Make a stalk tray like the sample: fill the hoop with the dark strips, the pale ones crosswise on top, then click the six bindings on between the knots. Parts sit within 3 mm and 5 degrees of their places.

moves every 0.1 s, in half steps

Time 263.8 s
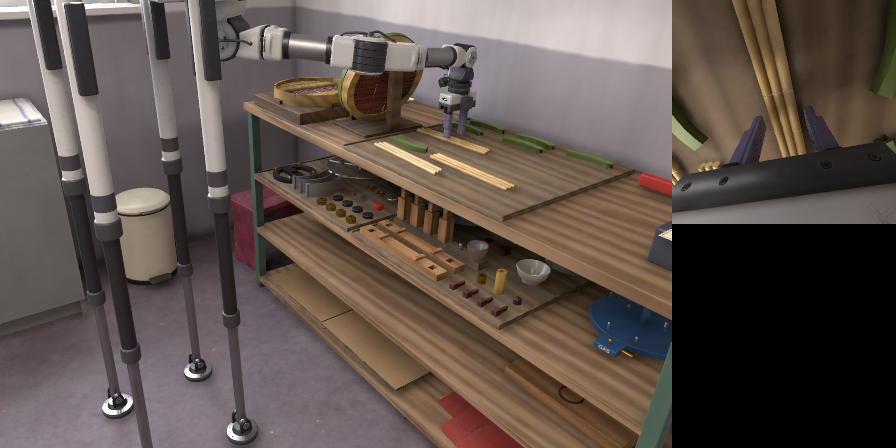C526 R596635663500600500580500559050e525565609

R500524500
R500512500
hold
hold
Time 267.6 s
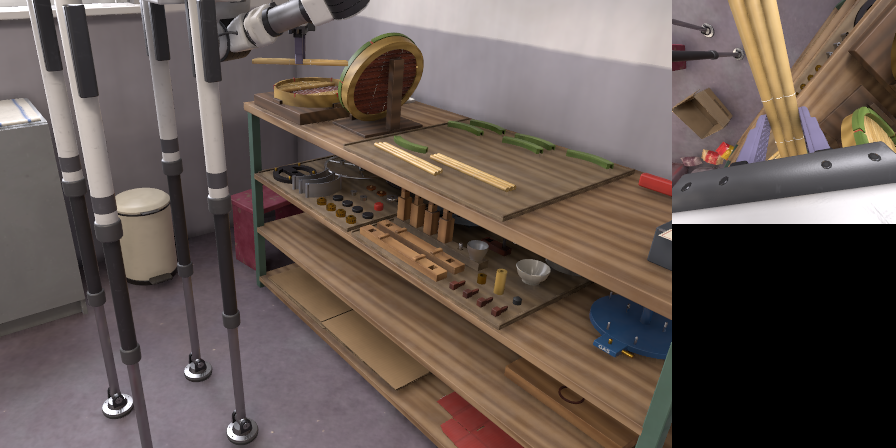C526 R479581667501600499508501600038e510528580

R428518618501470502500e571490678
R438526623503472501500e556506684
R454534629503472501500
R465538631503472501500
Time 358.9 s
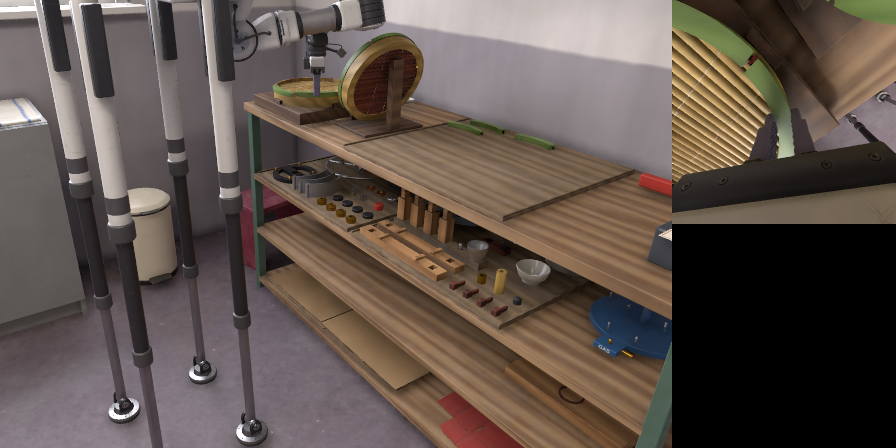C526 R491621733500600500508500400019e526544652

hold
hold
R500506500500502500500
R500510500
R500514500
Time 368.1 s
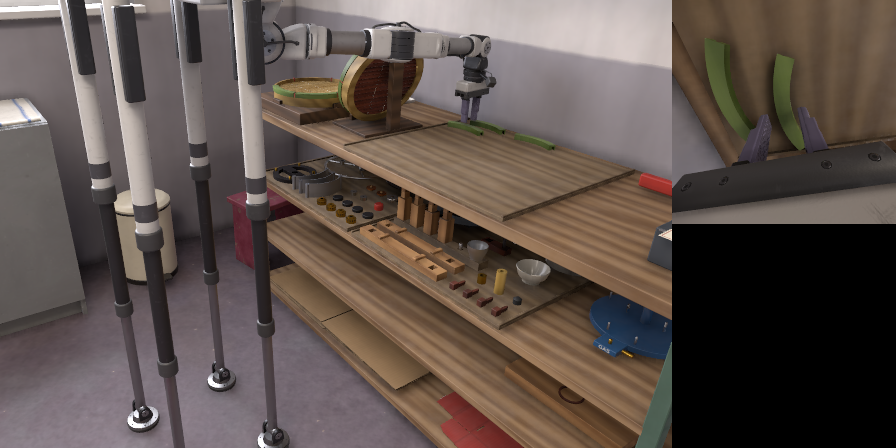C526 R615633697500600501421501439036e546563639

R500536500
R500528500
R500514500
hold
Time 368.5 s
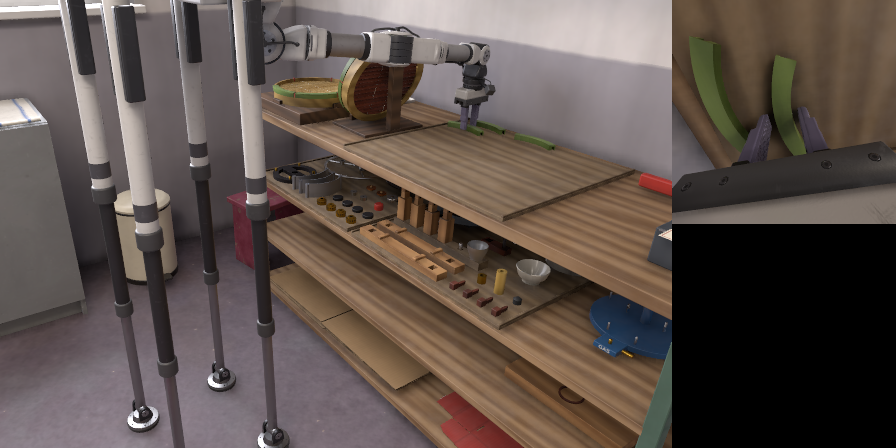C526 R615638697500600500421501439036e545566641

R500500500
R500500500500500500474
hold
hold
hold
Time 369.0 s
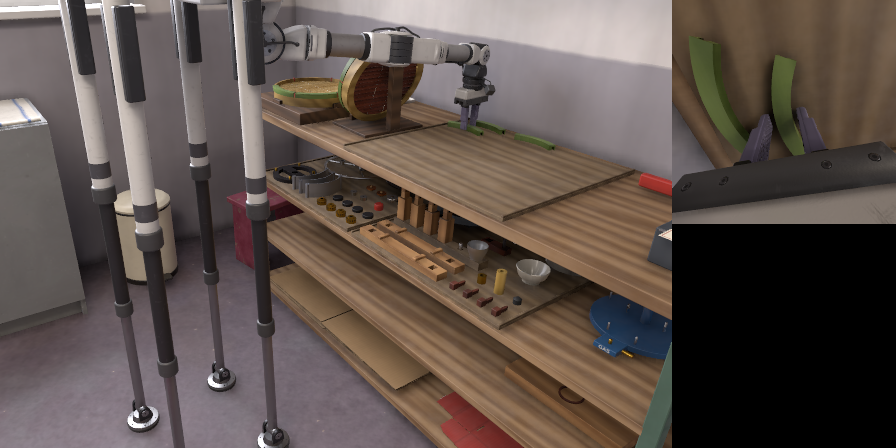C526 R615638697500600500421501439026e545566641

hold
hold
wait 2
R500488500
R500472500
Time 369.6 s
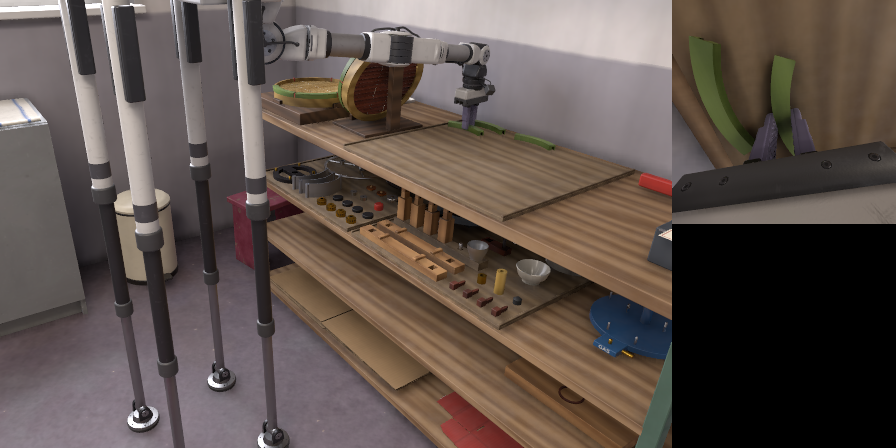C526 R615637697500600500421500439019e545566641

R493452494
R487440488498500501500
R473432476
R460430467
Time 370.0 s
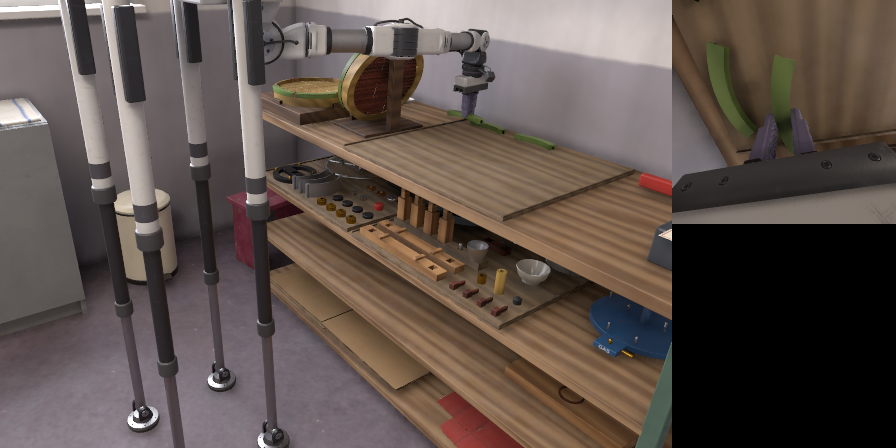C526 R612626695501600500421500439019e548559632

R451438449
R444448439501498502500
R431452427501494502500
R415450420499488503500
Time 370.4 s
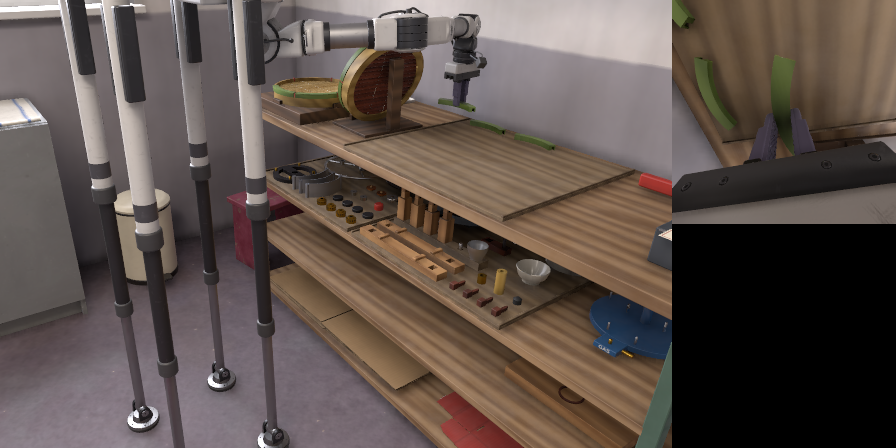C526 R601614684501600500422501438019e549551609

R403448421499482503500e481466380
R397448428499478503500e475470391
R393450434499472503500e471470404
R389448440499466503500e468472412
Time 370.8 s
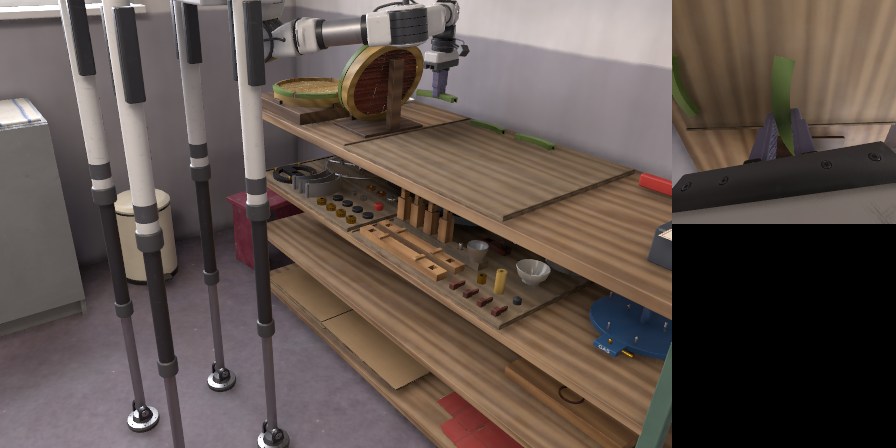C526 R581604669501600500432501427019e545544586

R384450448499464503500
R380452456499464503500
R378456461499464503500
R375458469499464503500
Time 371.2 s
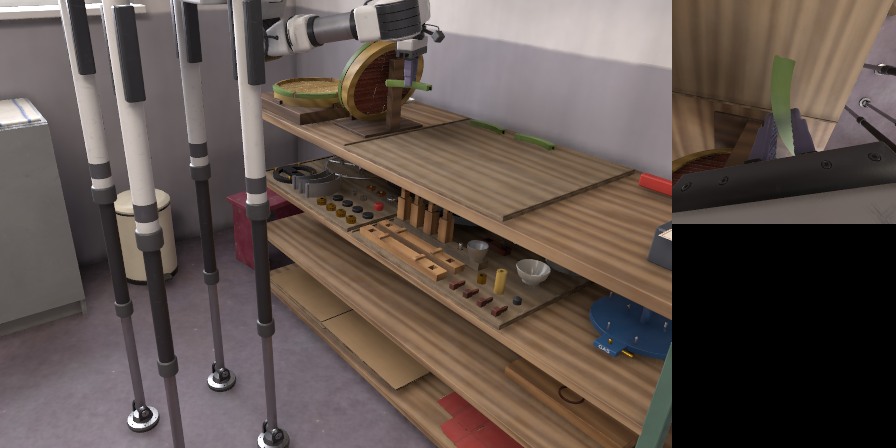C526 R557594660501600500452501412019e538538572

R372458479499464503500
R370460489499464503500
R369464498499464503500e496486500
R369468506499464503500
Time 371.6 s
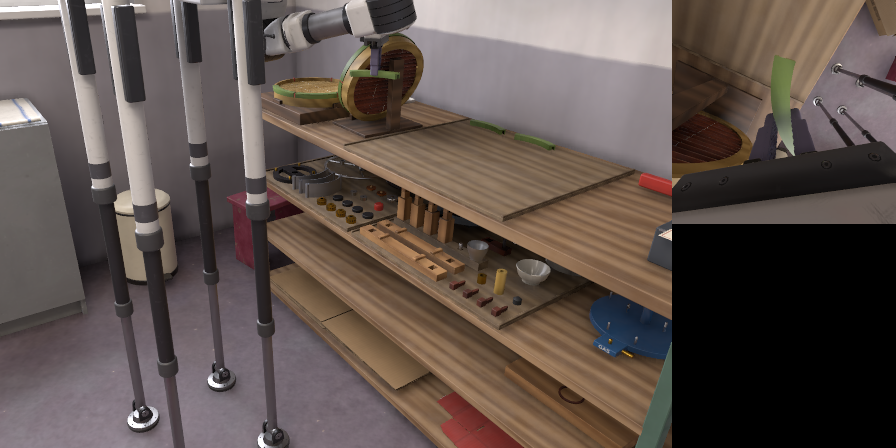C526 R531586657501600500475500403019e534534568

R369472519499462503500
R371476529501462502500
R372482542501464502500
R374488552501464502500
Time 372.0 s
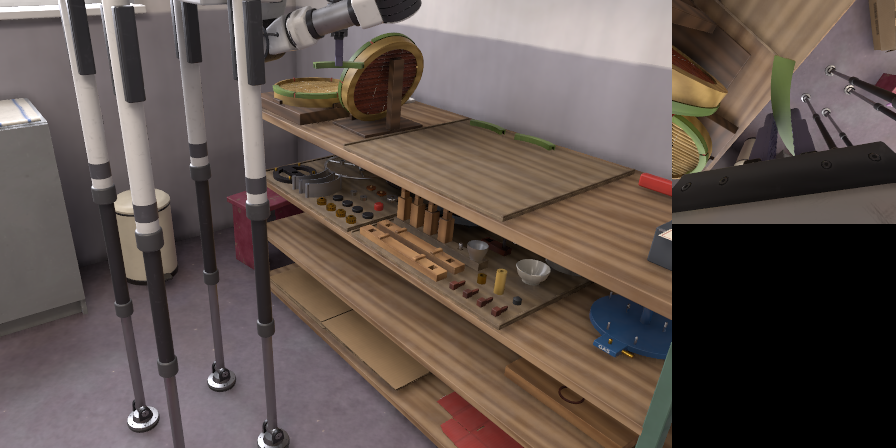C526 R505581662501600500500500400019e538528579

R380496565499464503500e537476647
R386502575501464502500e537502673
R395510586501464502500e521506684
R402516594501464502500e507524690
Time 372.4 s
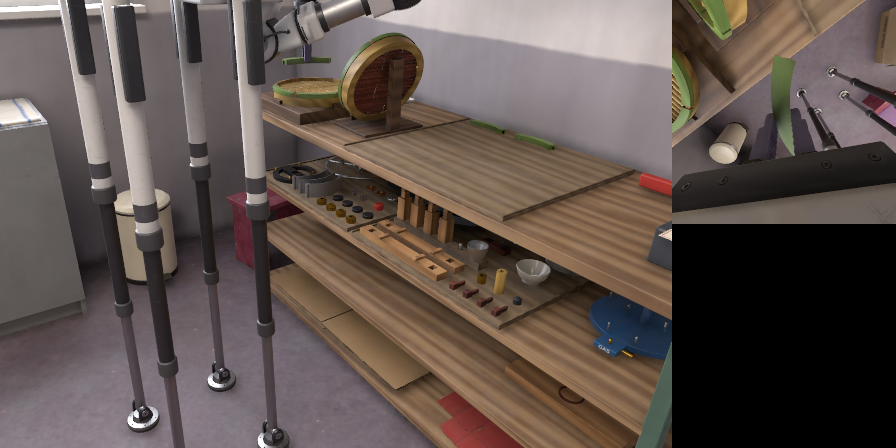C526 R485581674501600500522499402019e544524612

R411522604501464502500e490528681
R419528609501464502500e473522665
R431532615503464501500e460516644
R438534618503464501500
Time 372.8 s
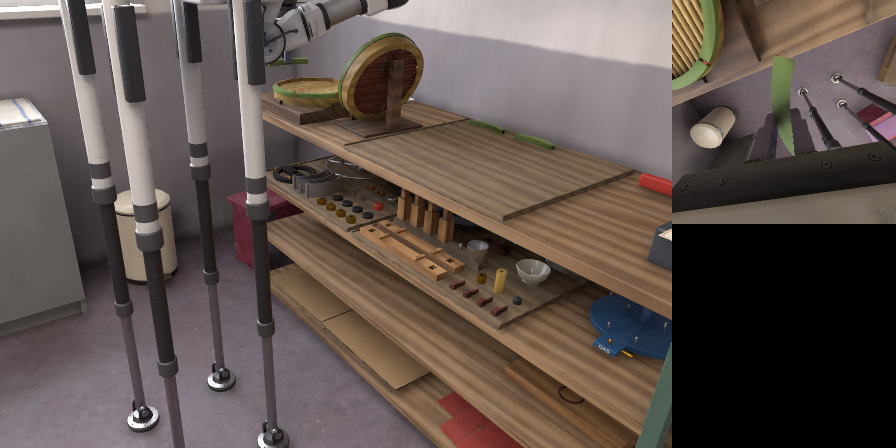C526 R467587698501600499548499412019e539529645

R446538622503464501500
R455540627503464501500
R464542629503464501500
R473542630503464501500
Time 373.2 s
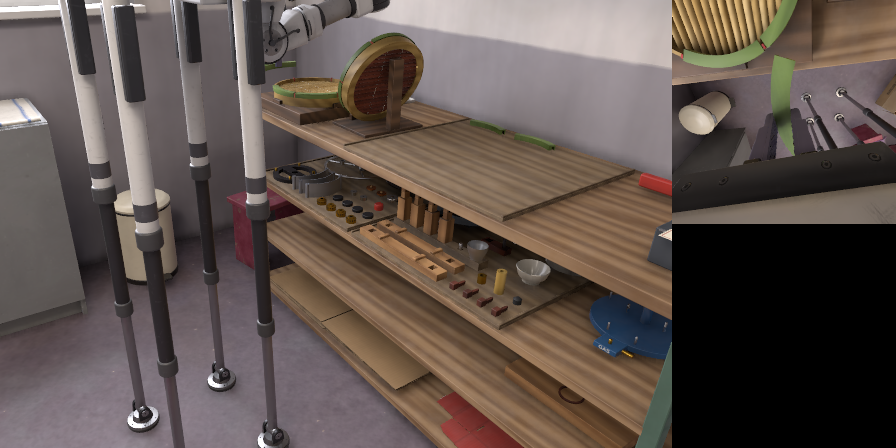C526 R458595722501600499568499427019e528534667

R482544631503464501500
R489542632503464501500
R498542633503468501500
R507542633503472501500
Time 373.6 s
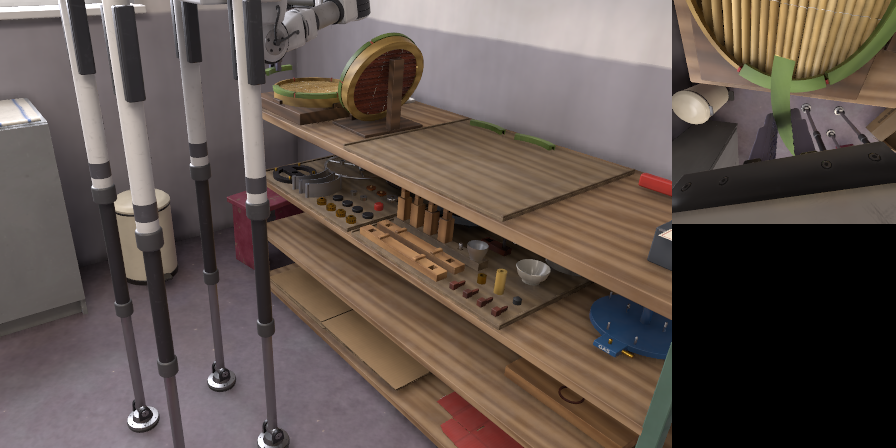C526 R456603748500600499584499445019e515542682

R515542632503478501500
R524540626503484501500
R529534612504490498500
R531530591504494498500
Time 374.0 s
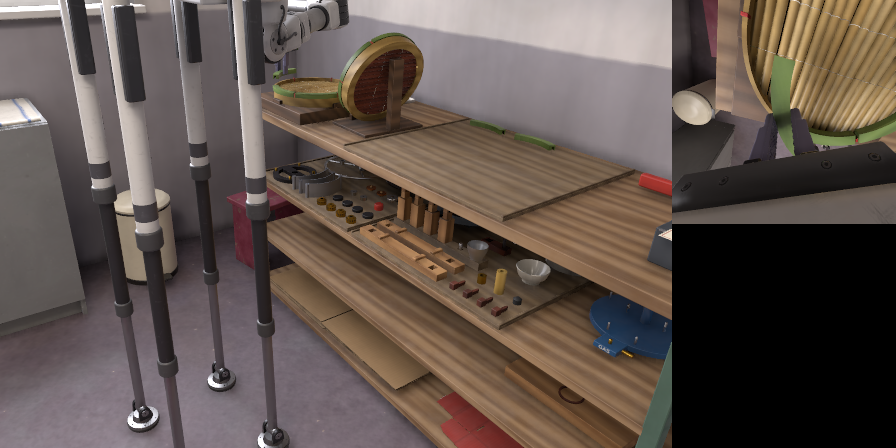C526 R460611772500600499590500456019e501549693

R523526562
R516526533
R507518512
hold
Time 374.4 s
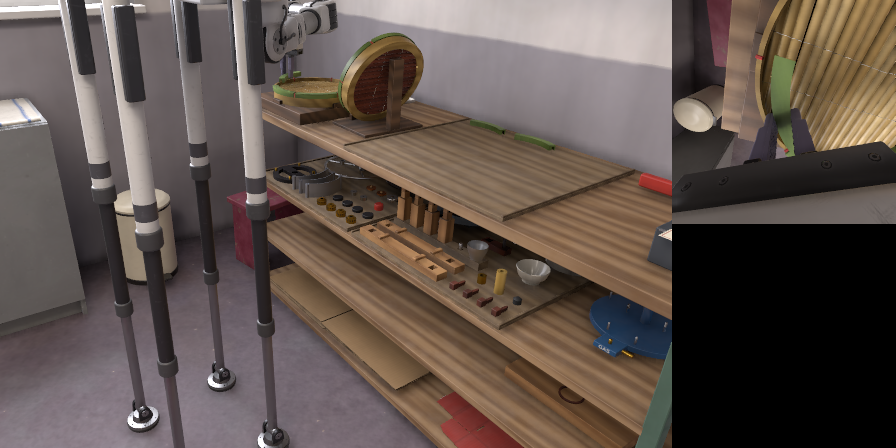C526 R463615780500600500590500457019e494553696

hold
hold
R481502512
R463504522500502500500
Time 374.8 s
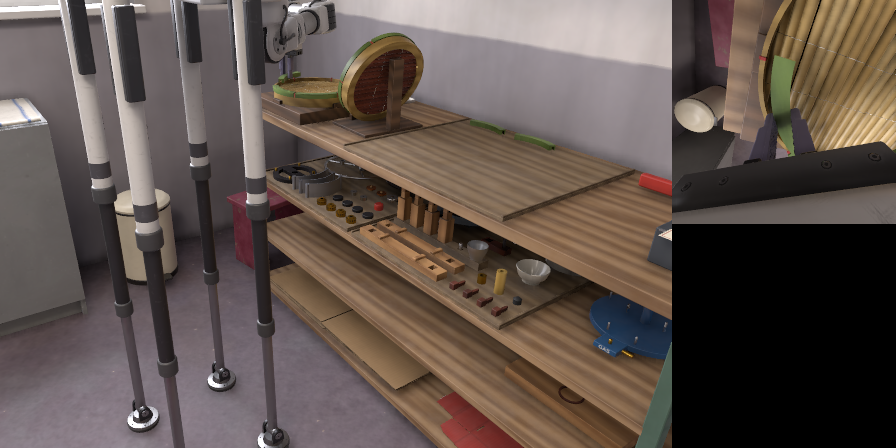C526 R461616782500600500590500457019e493553696

R463506520
R479508513
R492510506
R497514503
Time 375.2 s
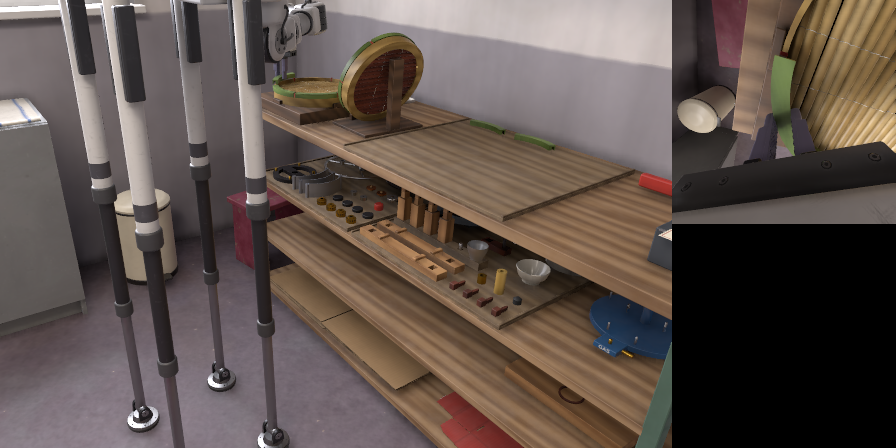C526 R457618784500600500590500456019e486554699

R500510500
R504506498
hold
R504502498
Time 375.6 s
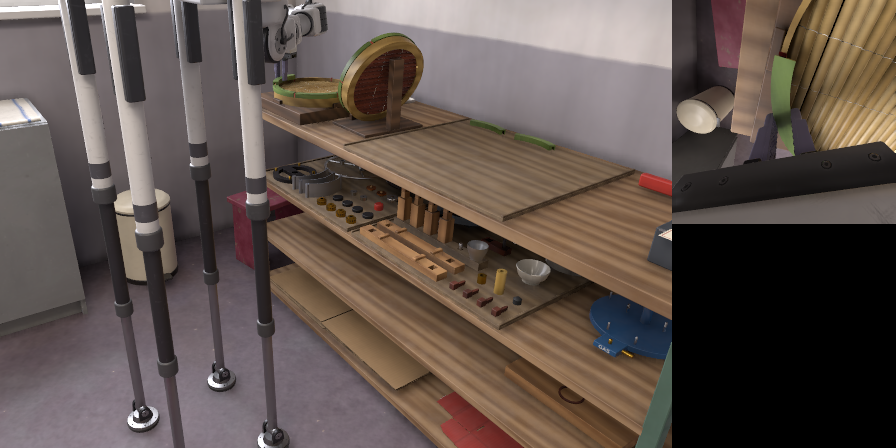C526 R457619784500600500590500456019e487555699

R504502498
R504502498
R502506499
R500508500
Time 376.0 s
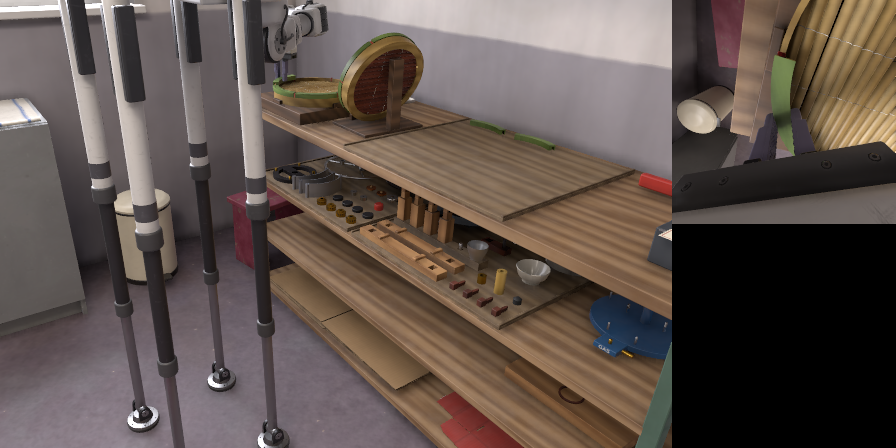C526 R457620784500600500590500456019e487555699

R499508503
hold
hold
hold
R502506499
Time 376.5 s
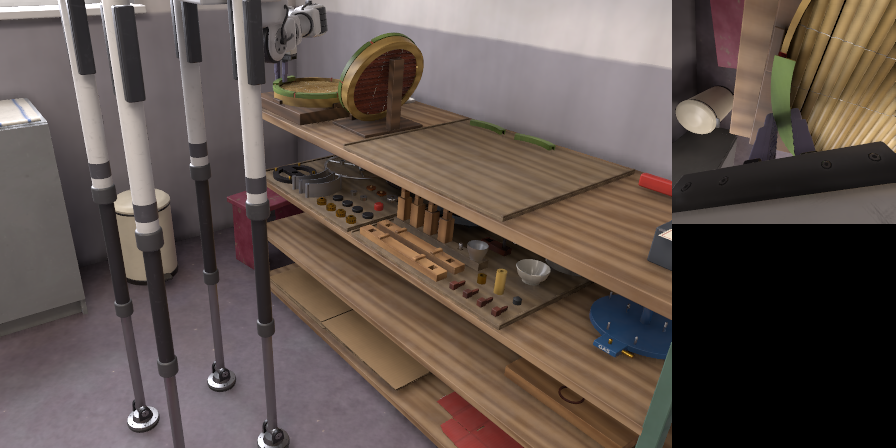C526 R457621784500600500590500456019e487556699

R500510500
R500516500
R501514502
R500516500
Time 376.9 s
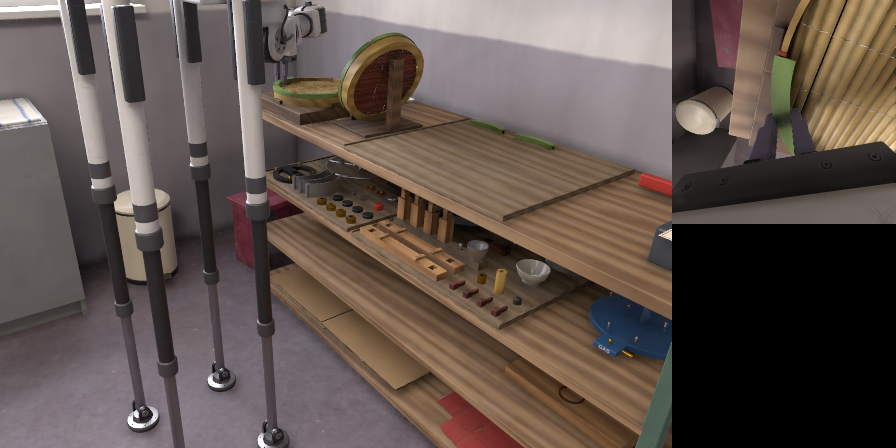C526 R457622784500600500590500456019e487556699

R500518500
R500520500
R500518500
R501512502
R501504502
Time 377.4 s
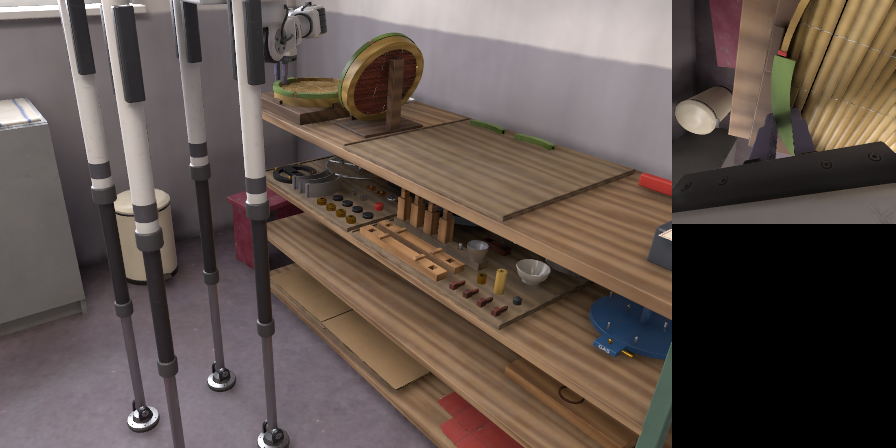C526 R457622784500600500590500456019e486556699

R501502502
hold
hold
R501502502500500500513
R500500500
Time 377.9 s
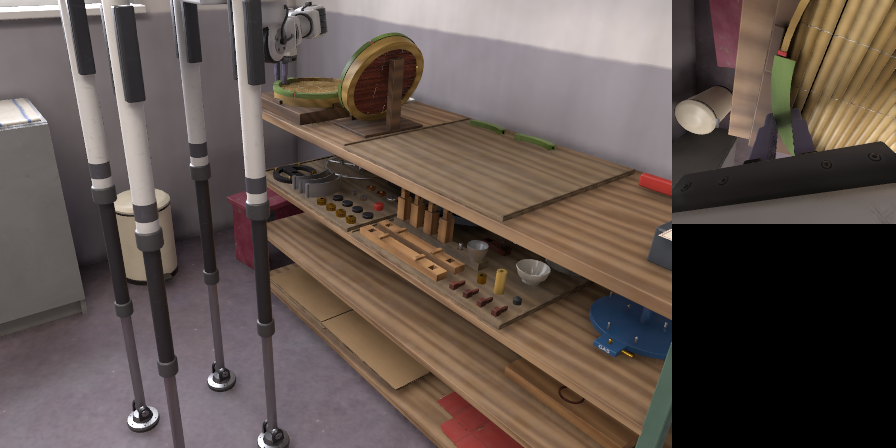C526 R457622784500600500590500456019e486556699

hold
R500500500
R500500500
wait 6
R498500501
hold
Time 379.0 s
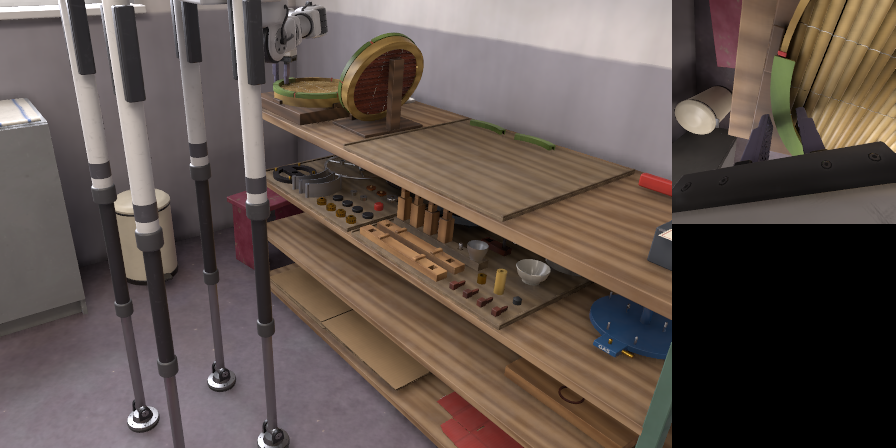C526 R457622784500600500590500456032e487556699

hold
hold
R500488500
R500474500
R500458500
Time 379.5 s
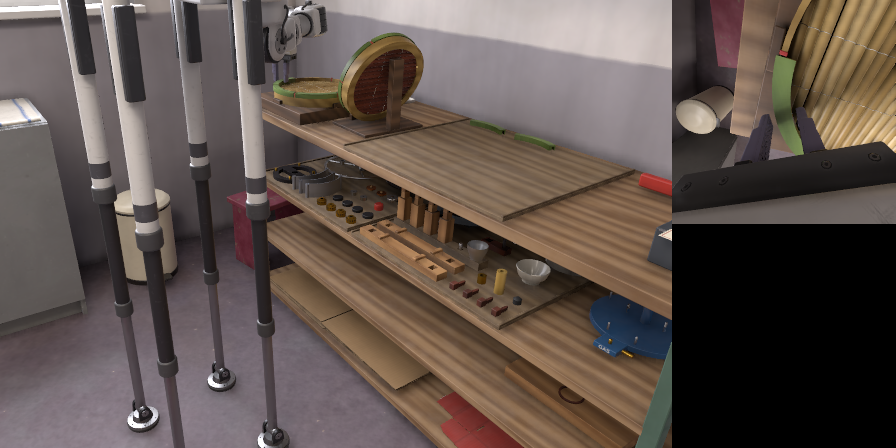C526 R457620784500600500590500456032e487555699

R500452494500500500507
R496444474
R492442445500496500500
R489442409500490500500
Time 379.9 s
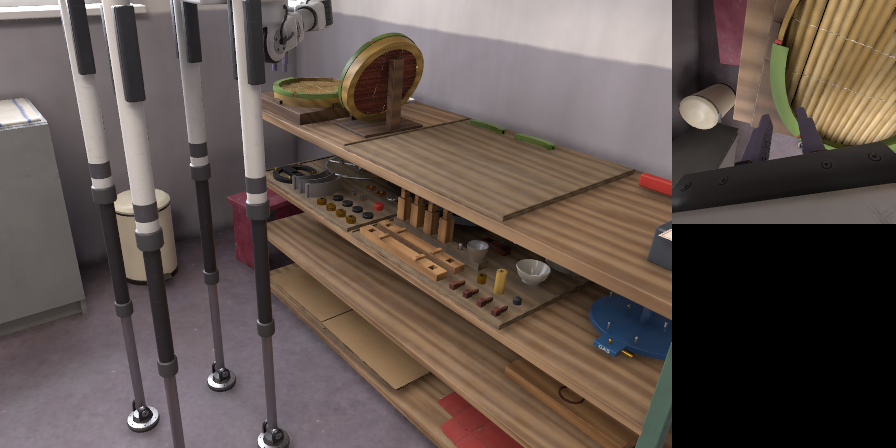C526 R456609779500600501590500457032e493549696

R490448385498482501500
R493452373498472501500e593472442
R496458370497466499500
R502462367497462499500
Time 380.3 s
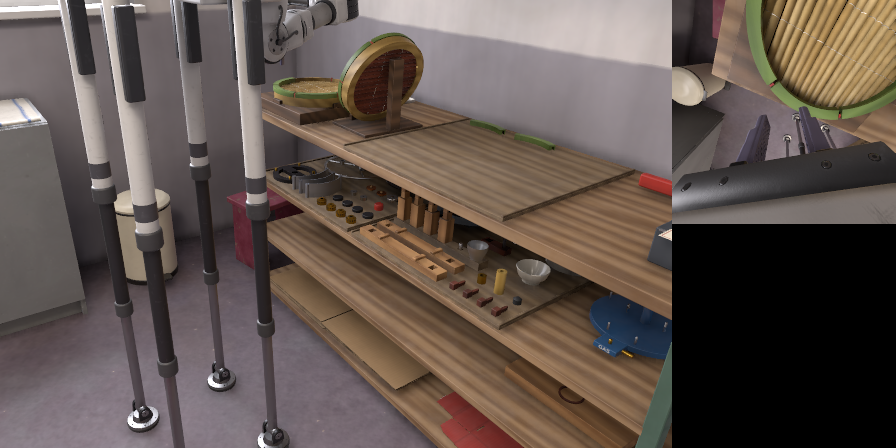C526 R454599755500600501596500473039e511542685

R508464367497462499500
R517468368498460501500
R524474369496460502500
R533480370496460502500
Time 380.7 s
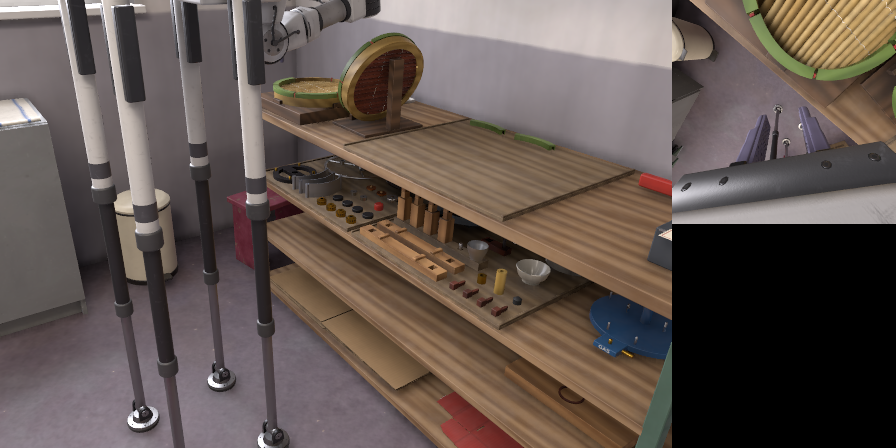C526 R457592729500600501600500500039e526538671

R540484371498462501500
R552490373498462501500e566514402
R560496378497460499500
R569504383497460499500
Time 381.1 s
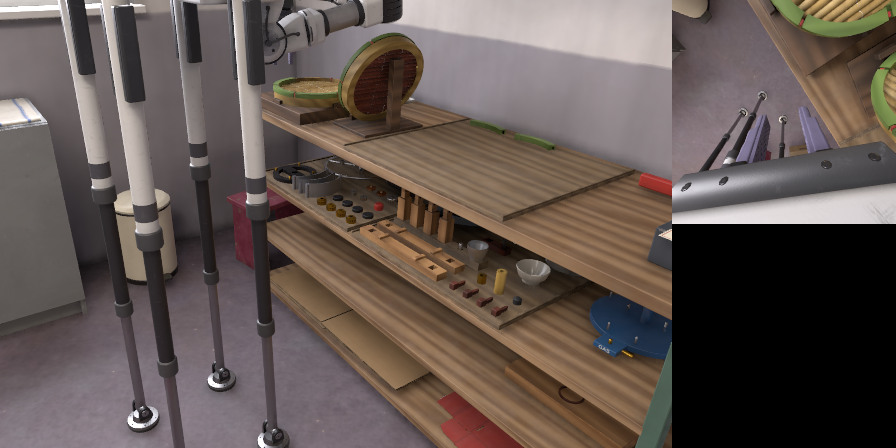C526 R465590706500600501597500523039e539539651

R575510387498460501500
R584516394498460501500
R591522400498460501500e530536341
R596528408498462501500e515530327
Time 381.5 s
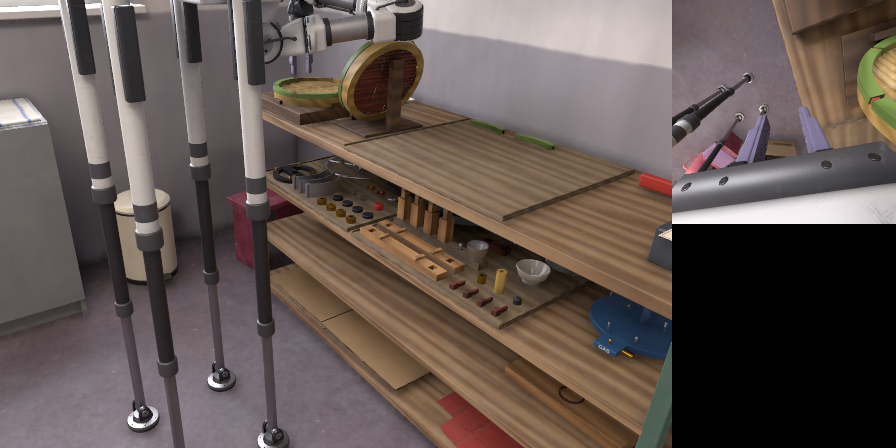C526 R483592682500600501586499551039e549547622

R599532414498462501500e498530326
R604536421498462501500e479518327
R607538428499462498500e466526339
R609540434499466498500e457540360
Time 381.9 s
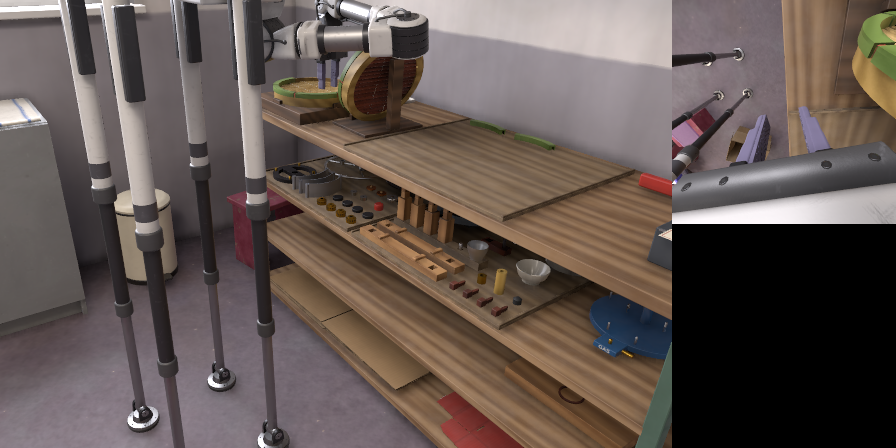C526 R504599665500600500569500572039e546552587

R608544441500472500500e454550383
R597542452500482500500
R582540462499490498500
R557532476
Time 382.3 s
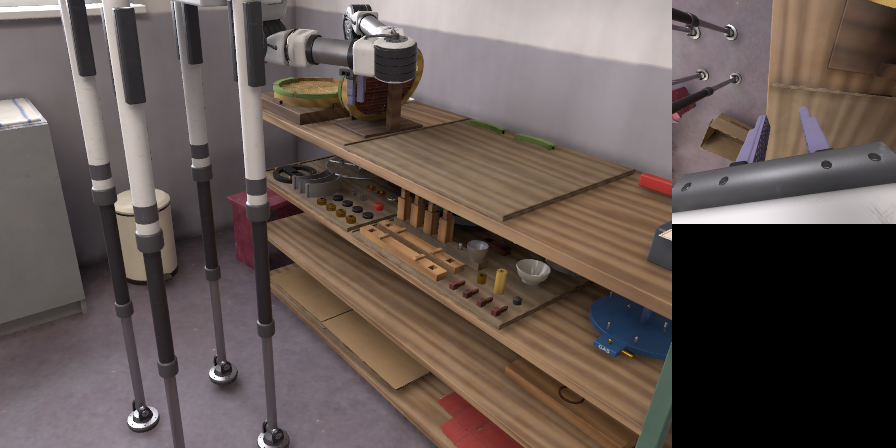C526 R523608655500600500558500581039e537560567

R535526486499498498500
R515514494
R506506500500500500500
hold
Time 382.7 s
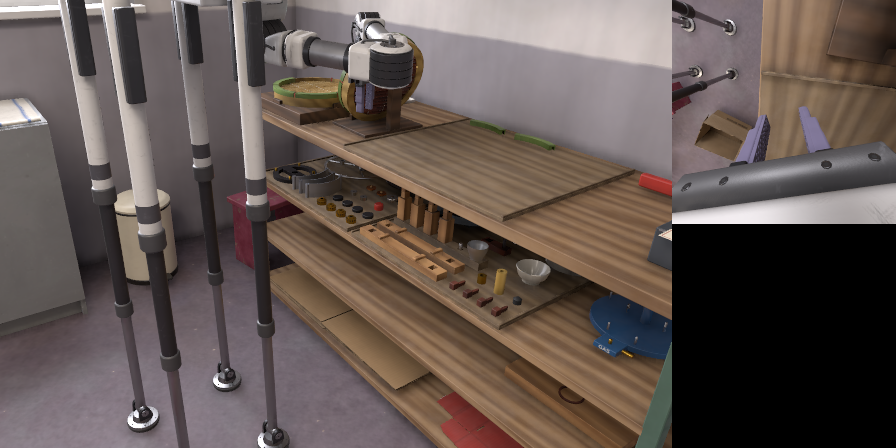C526 R527612653500600500557500582039e535562564

hold
hold
B503498497
B510492486
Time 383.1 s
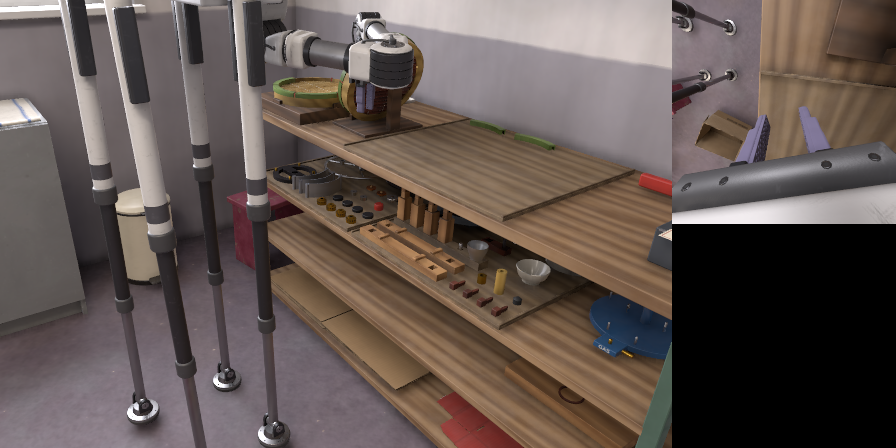C526 R528612652500600500558500582039e536562564

R500500500 B522483471
B533473457
B542465446
B547460438
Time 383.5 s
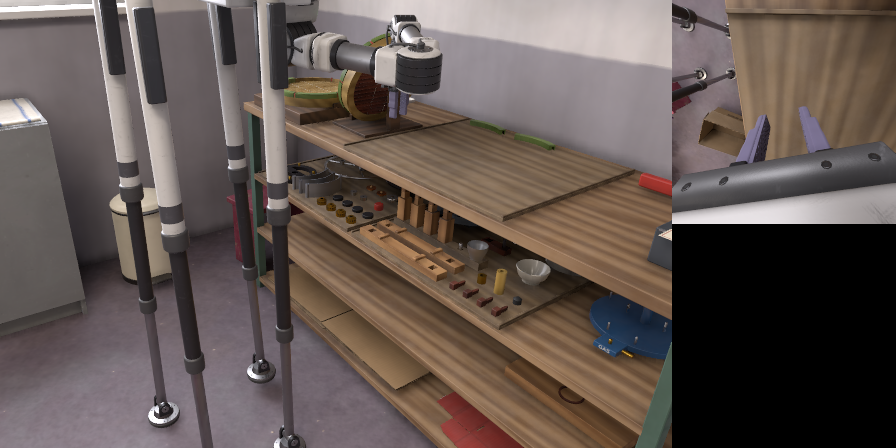C526 R555612636500600500568500574039e549562550

B549457434
B548458436
B544462441
B537469450
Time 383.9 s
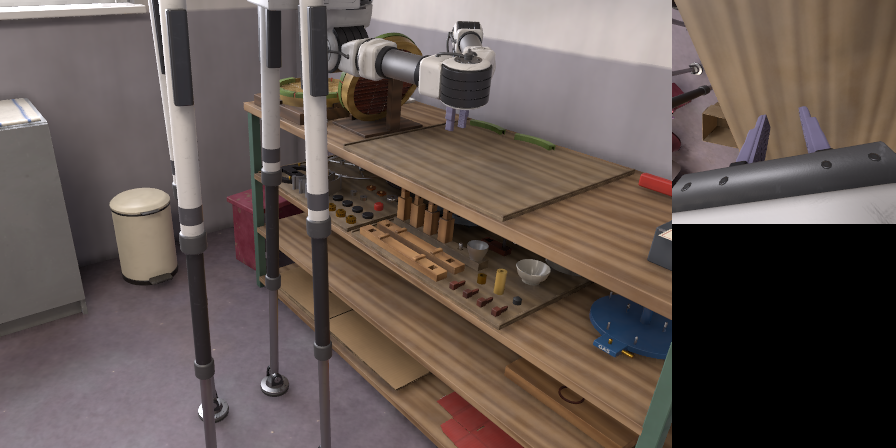C526 R588612608500600500580500561039e567562524

B528477462
B517486477
hold
hold
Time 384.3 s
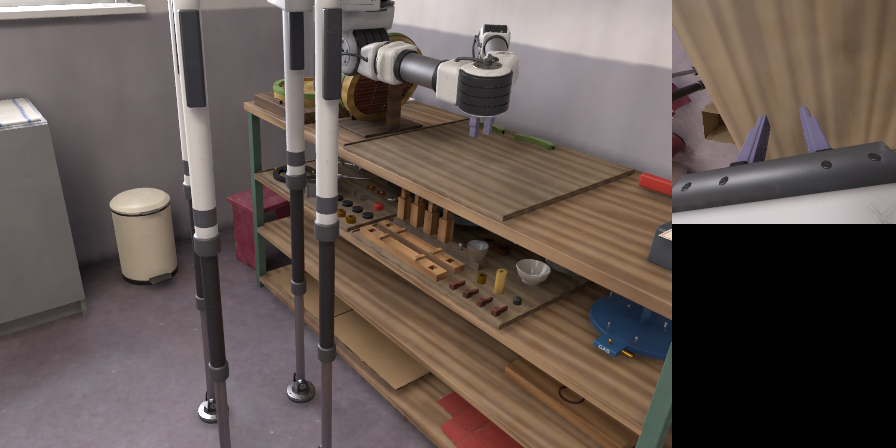C526 R598612597500600500583500556039e573562511

hold
hold
hold
hold
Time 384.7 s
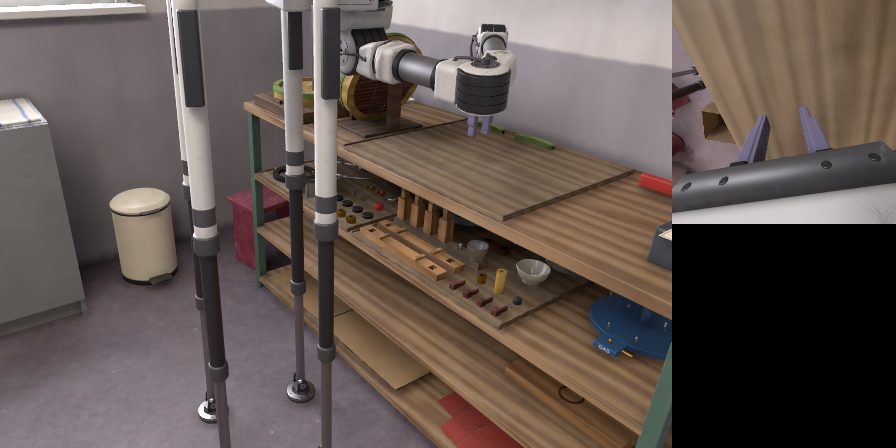C526 R597612598500600500583500556039e573562512

hold
R512492513
R527488530
R549488556
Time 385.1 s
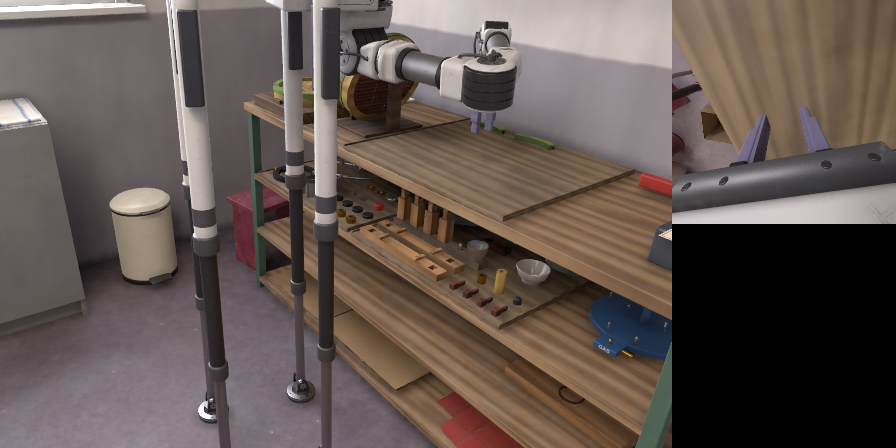C526 R601610601500600500583500556039e576561514

R568494576
R581498592
R585500597
R586500599
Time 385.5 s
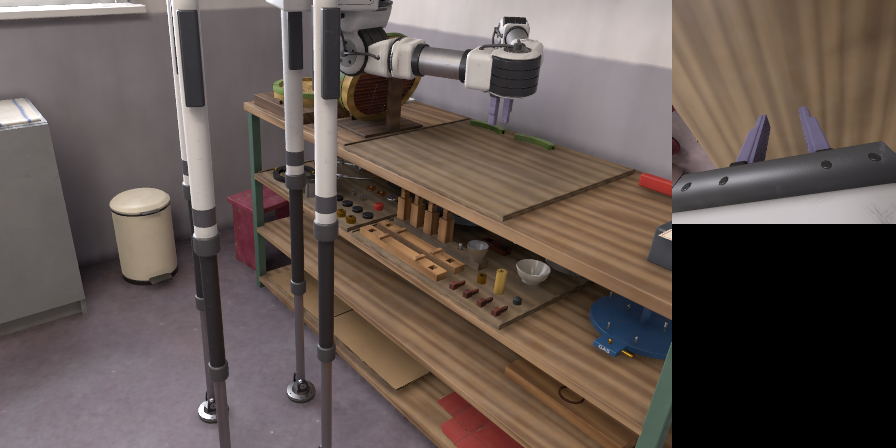C526 R617610620499600500583501556039e593559531

R587498596501498497500e563498600
R588498598e555498603
R588500598e548498606
R588506598
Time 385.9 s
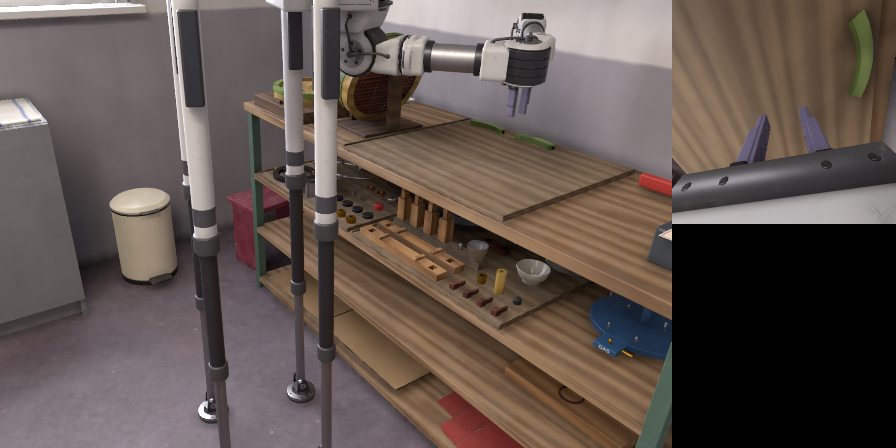C526 R635609639499600500582501557039e604558552

R587514596
R583528591
R576542585
R559558564
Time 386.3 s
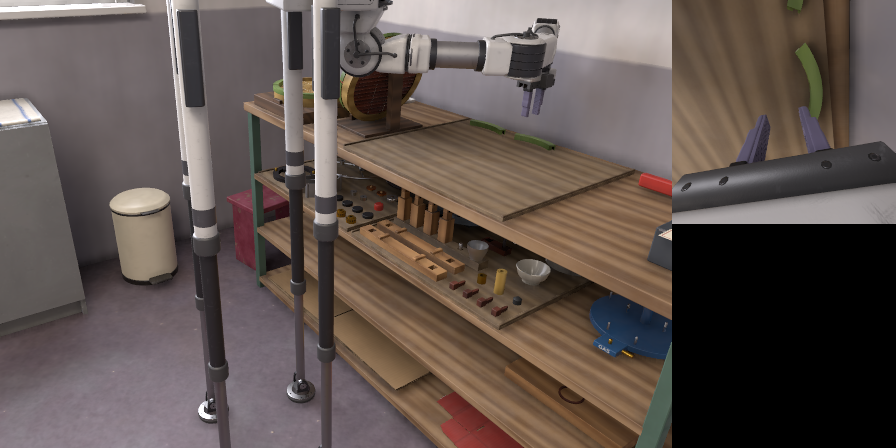C526 R651616657499600499582501557039e610559575

R539566542
R520558518
R509542505
R502522499
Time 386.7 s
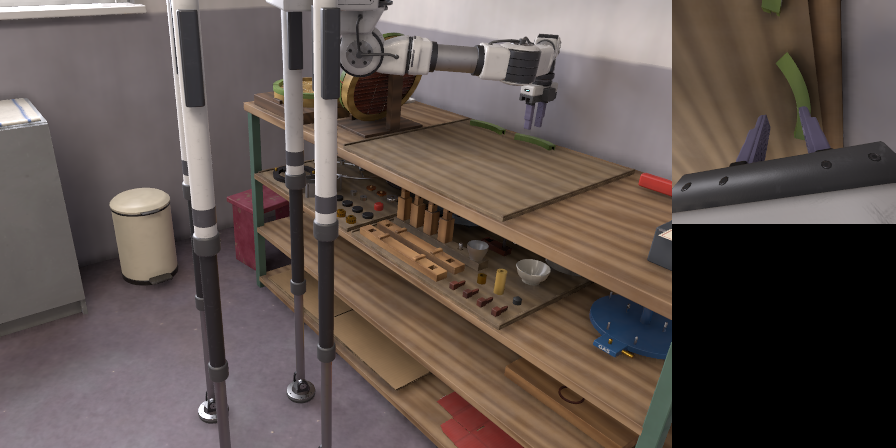C526 R654626661500600499582501557039e610564583

R500510500502500499500
hold
hold
hold
R509498505500500500497
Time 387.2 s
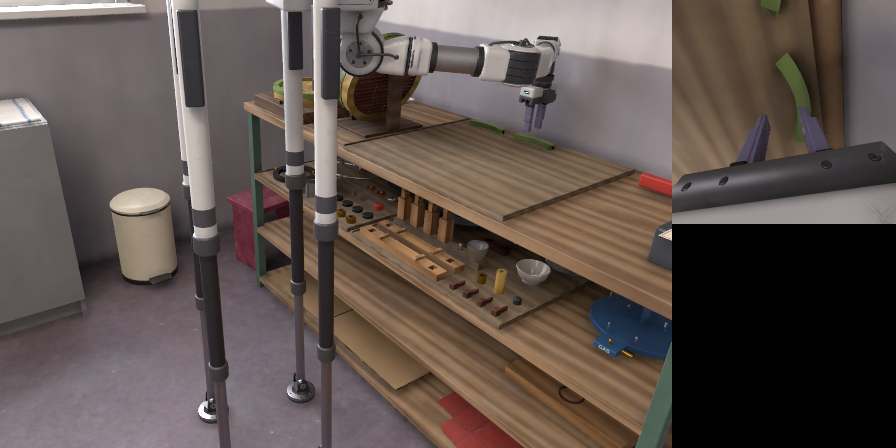C526 R654627661500600500582500557039e610565583

R517498510
R520500511
R516500508
R509500505
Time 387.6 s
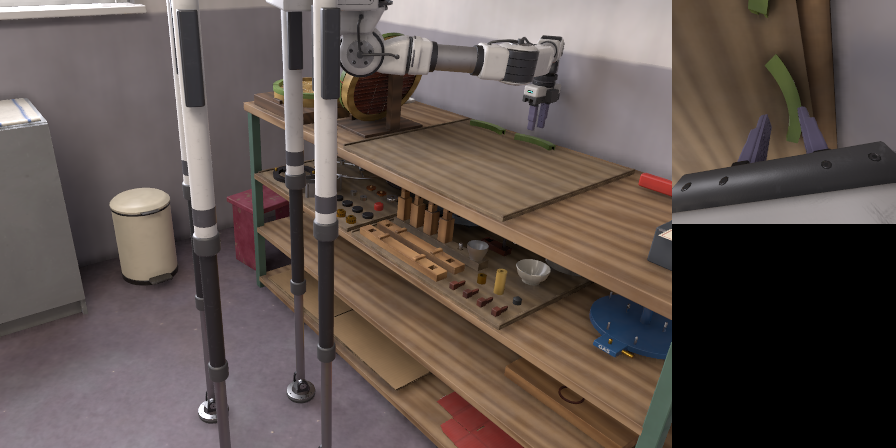C526 R658627662500600500582500557036e610564587

hold
hold
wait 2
R511514506
R519530514500498500500
